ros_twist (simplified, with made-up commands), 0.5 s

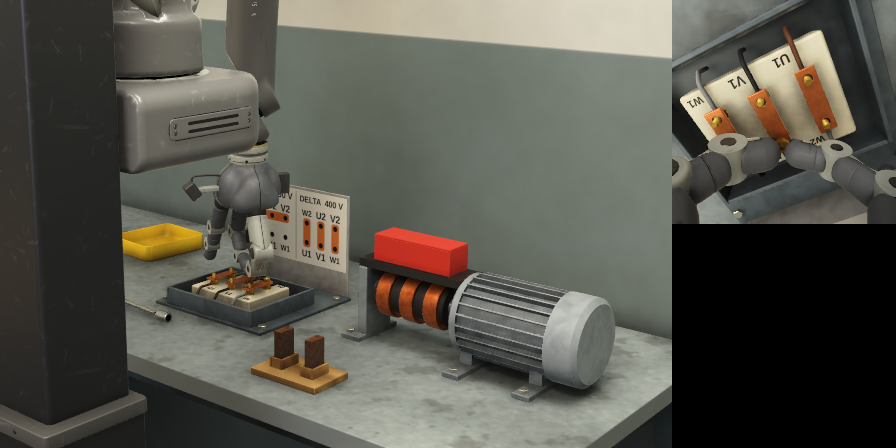R 483 254 55, 2 3 -100, 46 89 3, 2, tips 0 -15 158, 30 108 170, 0 11 161, -30 95 176. Base. Camera -714 -910 573, 74 62 -26, 64 -77 1

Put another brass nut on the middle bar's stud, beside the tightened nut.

twist: {linear: {x: 0.001, y: 0.002, z: 0.000}, angular: {x: 0.00, y: 0.00, z: -0.23}}
gripper: {position: 0.009}
thumb: {thumb_x: 0.000, thumb_y: -0.013, thumb_z: 0.004}
index: {index_x: 0.000, index_y: 0.009, index_z: -0.007}
middle: {middle_x: 0.000, middle_y: 0.020, middle_z: 0.007}
ring: {ring_x: 0.000, ring_y: 0.017, ring_z: -0.009}
cmd_vel: {linear: {x: 0.000, y: 0.000}, angular: {z: 0.000}}
